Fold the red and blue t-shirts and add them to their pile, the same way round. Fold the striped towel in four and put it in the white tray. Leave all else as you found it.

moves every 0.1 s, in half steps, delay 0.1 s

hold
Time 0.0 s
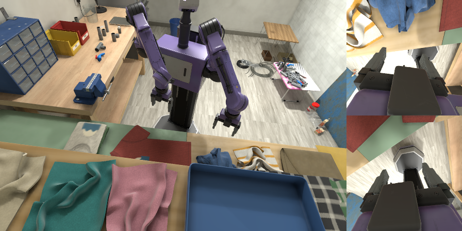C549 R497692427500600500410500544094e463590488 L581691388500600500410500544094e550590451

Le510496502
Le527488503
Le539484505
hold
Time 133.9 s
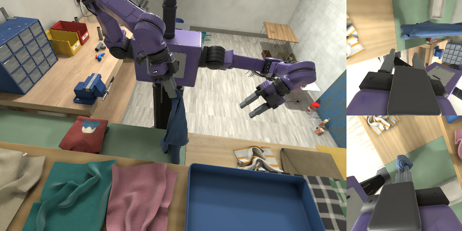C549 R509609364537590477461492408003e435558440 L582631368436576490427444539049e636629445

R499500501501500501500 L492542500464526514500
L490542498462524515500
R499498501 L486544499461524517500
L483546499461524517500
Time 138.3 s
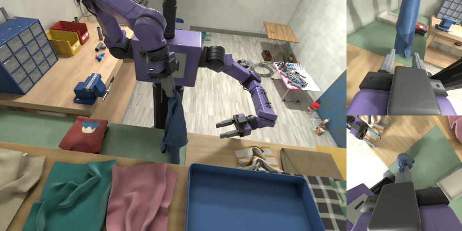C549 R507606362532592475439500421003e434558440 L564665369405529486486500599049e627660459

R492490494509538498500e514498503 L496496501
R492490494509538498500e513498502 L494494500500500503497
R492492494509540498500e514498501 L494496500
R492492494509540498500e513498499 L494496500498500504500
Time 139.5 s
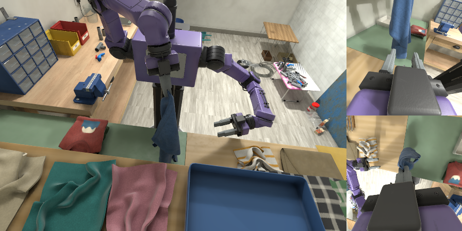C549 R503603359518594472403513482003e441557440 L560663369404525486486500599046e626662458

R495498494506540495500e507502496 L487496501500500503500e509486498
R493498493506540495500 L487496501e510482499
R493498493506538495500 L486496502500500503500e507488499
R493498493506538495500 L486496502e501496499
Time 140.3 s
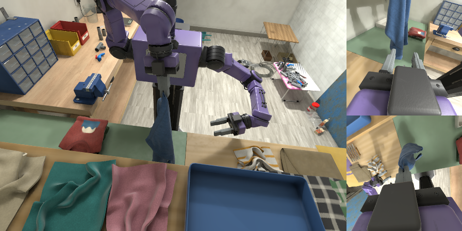C549 R501603357511595472405519526003e446557440 L556662369404523486486500599046e628659458

R495500494506538495500 L484496501499500501500
R493500495507538496500e513506494 L484496501
R494498497506540495500e506506489 L483494502500500503500
R494498497506540495500 L483494502
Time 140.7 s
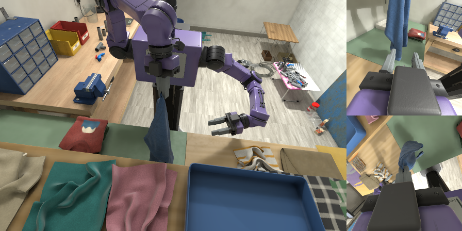C549 R500603356508596474414520548003e450558440 L553661369403522486486500599046e627660457

R496500496503538494500 L482494501500500503500
R496500496502538493500e506502497 L483496499
R496498496502538493500e497502494 L484496501500500503500
R494498497502540493500 L483496502500500503500
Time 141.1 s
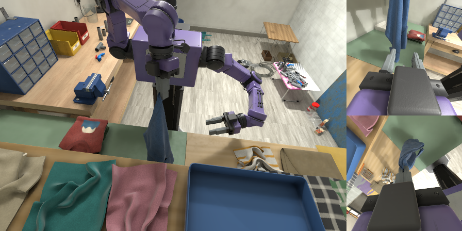C549 R500603355505597474429521567003e451558439 L550660369403520486486500599046e627660456

R494500497500540494500 L480496502500500503500
R494500497500538494500e504502499 L480494502500500503500
R496500498500538494500e497504494 L480494502500500503500
R496500498502538493500 L482494501500500503500e503494494
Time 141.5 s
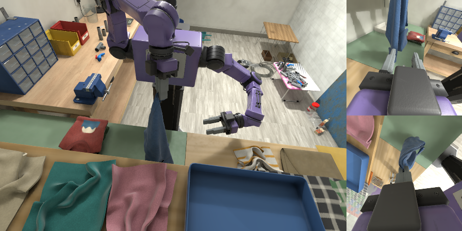C549 R499603355503597474447523581003e452559439 L547660369403519486486500599046e627660456

R494500497502540493500e500502494 L479496500e507488493
R496500496502540493500e499502493 L479496500500500503500e509484492
R497500497500538494500 L479496500e506490492
R496498498500538494500 L479496500498500504500e502496493
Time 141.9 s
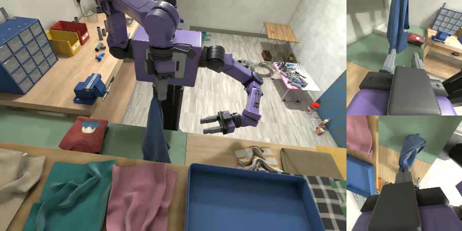C549 R498603354501597475468524592003e452559438 L543659369402517487486500599046e628659454

R496498498500538494500 L479496500e499502493
R496498498500538492500 L477496502
R497500500502536493500 L479494500500500503500
R496500498500534494500 L479496500
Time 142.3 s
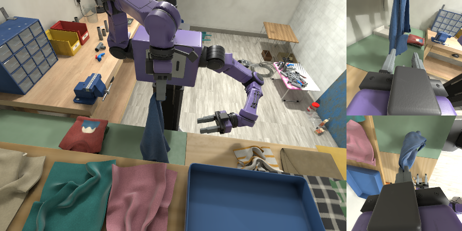C549 R498603354499597475491525596003e454559438 L540658369402515487486500599046e628658453

R497500500502528496500 L483496499
R497500500500520497500 L489498499
R499498501500512497500 L493498501499498501500
hold
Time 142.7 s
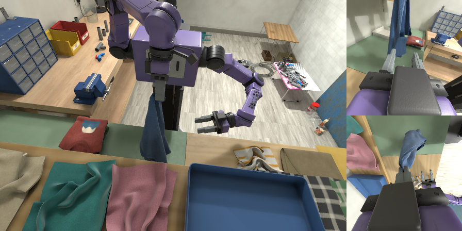C549 R497603354497597476507524597003e456560438 L537658369402514487487500599046e628658451

R500500500
R500500500 L500500500500500500500
hold
hold
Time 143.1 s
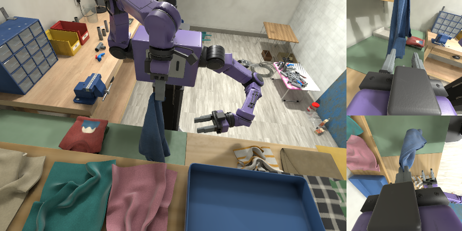C549 R497603354498597476508524597003e456560439 L537657369402514486486500599046e628659452

hold
hold
hold
hold
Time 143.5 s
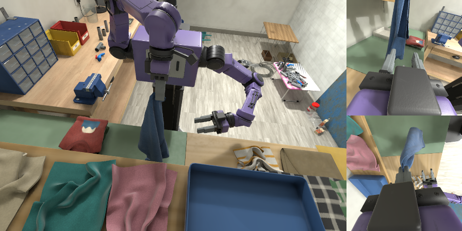C549 R497603354498597476508524597003e456560439 L537658369402514486486500599046e628659452

hold
hold
hold
hold
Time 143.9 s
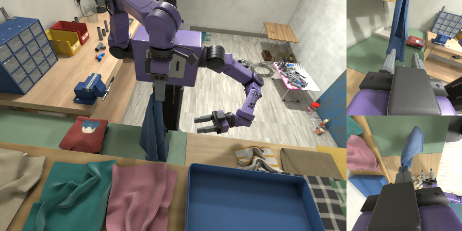C549 R497603354498597476508524597003e456560439 L537658369402514486486500599046e628659452

hold
hold
hold
hold
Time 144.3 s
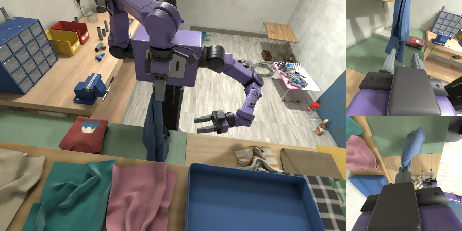C549 R497603354498597476508524597003e456560439 L537658369402514486486500599046e628659452

hold
hold
hold
hold
hold
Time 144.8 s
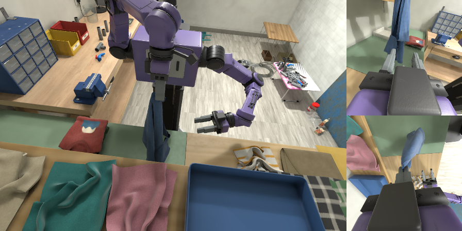C549 R497603354498597476508524597003e456560439 L537658369402514486486500599046e628659452

hold
hold
hold
hold
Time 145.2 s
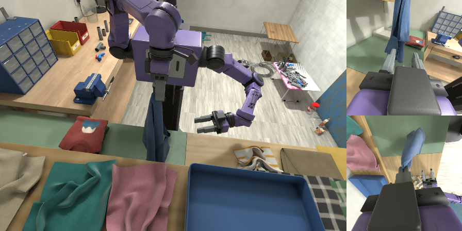C549 R497603354498597476508524597003e456560439 L537658369402514486486500599046e628659452

hold
hold
hold
hold
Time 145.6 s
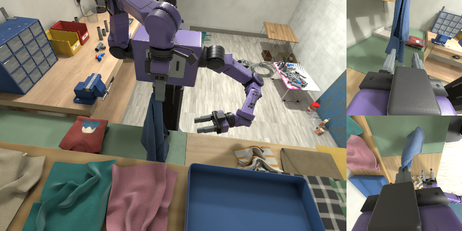C549 R497603354498597476508524597003e456560439 L537658369402514486486500599046e628659452

hold
hold
hold
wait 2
Le506490497
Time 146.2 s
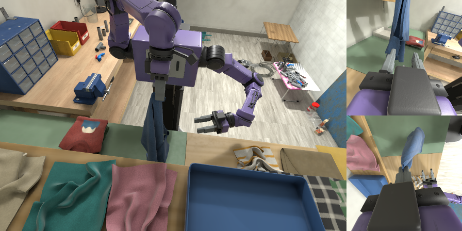C549 R497603354498597476508524597003e456560439 L537658369402514486486500599046e628659452

Le519464494
Le529438490
Le532420484
Le528418483
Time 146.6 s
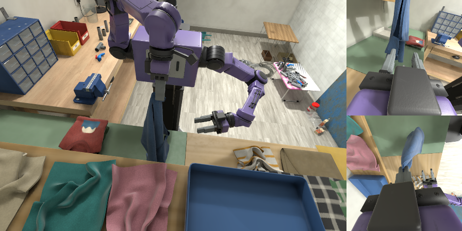C549 R497603354498597476508524597003e456560439 L537658369402514486486500599046e630654451

Le522422483
L497500500500502500500e515422472
L487498498500512500500e511396444
L488498484501516499500e499356409
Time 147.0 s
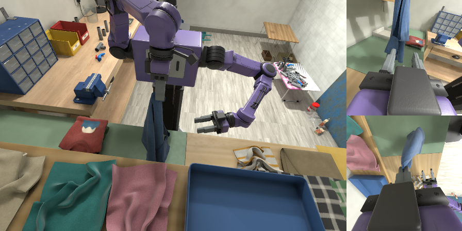C549 R497603354498597476508524597003e456560439 L537658369402514487487500599046e635640448

L487496468502522496500e472324380
L479496459500528494500e444346364
L465494459499536496500
L455492465500538497500
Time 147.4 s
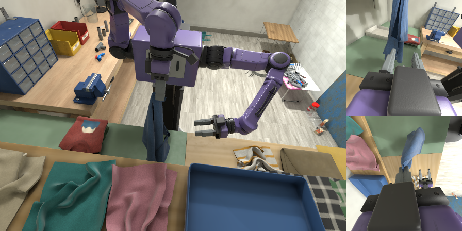C549 R497603354498597476508524597003e456560439 L534657364401517501501500600046e632614430

L453494470500534497500
L454494474499530496500
L454496479499524496500
L455496484499520496500
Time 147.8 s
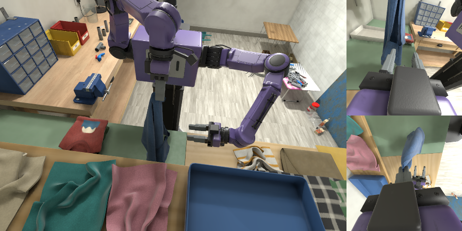C549 R497603354498597476508524597003e456559439 L526656359404519522522500598046e619605411

L462498488500516497500
L471498492499512499500
L483500496499508499500
hold
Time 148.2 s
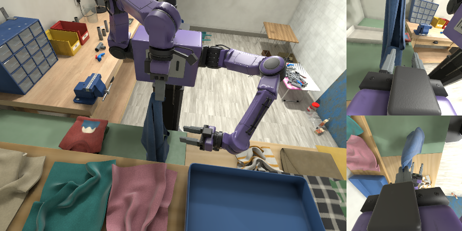C549 R497603354498597476508524597003e456559439 L520656357407521531531500595046e611604403

hold
L500498500
hold
hold
hold
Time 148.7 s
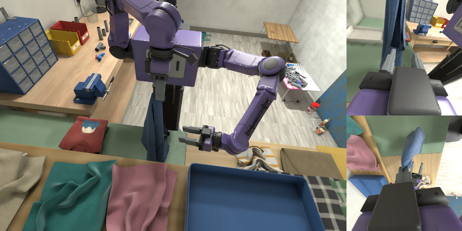C549 R497603354498597476508524597003e456559439 L520656357407521532532500595046e610604402

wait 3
L491502502500500500497
L481504503500500500495
L469506507
L461508508
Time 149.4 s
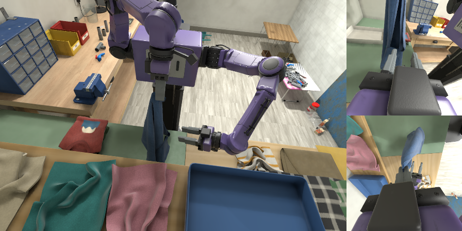C549 R497603354498597476508524597003e456559439 L518656357407521532532500595041e608604401

L459508508
L460508509
L461506511
L464506511500500500497
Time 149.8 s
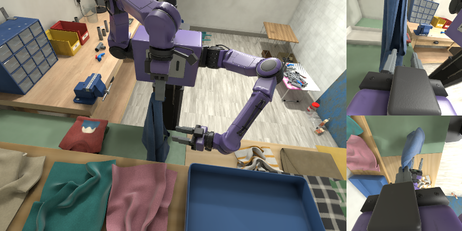C549 R497603354498597476508524597003e456559439 L512657358408521532532500595041e606604399

L464506511
L467508511
L471506510
L476506509
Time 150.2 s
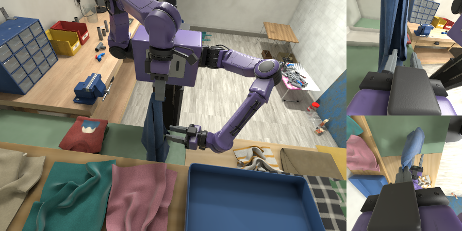C549 R497603354498597476508524597003e456559439 L506659360408521532533500595038e604604397

L480504508
L485504508
hold
hold
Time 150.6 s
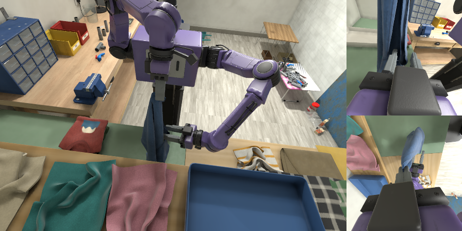C549 R497603354498597476508524597003e456559439 L502660362408521532533500595038e602604396

hold
hold
L500500500500500500492
hold
hold
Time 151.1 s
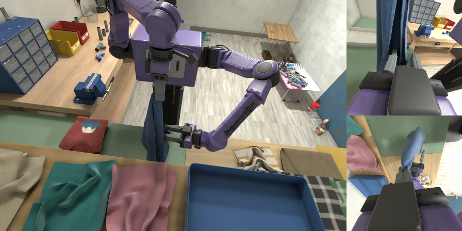C549 R497603354498597476508524597003e456559439 L501660362408521532532500595030e602604396

hold
L500500500500500500493
hold
L499498501
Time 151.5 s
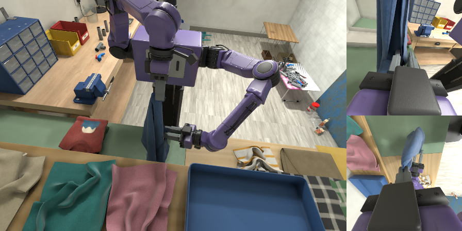C549 R497603354498597476508524597003e456559439 L501660362407521532532500595023e602604396

hold
L499498501500500500490
L500500500500500500490
hold
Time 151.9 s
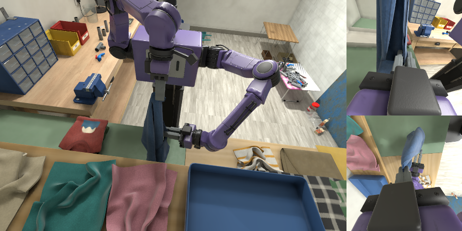C549 R497603354498597476508524597003e456559439 L501659362407521532532500595013e602604396

hold
L501500501500500500495
hold
L499500501500500500503
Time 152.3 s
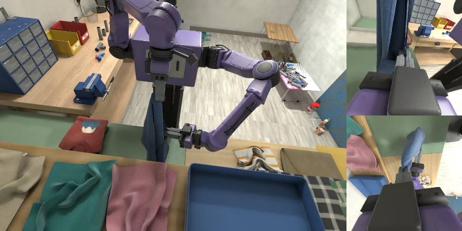C549 R497603354498597476508524597003e456559439 L501660362407521532532500595006e602604396

hold
L499500501500500500495
hold
hold
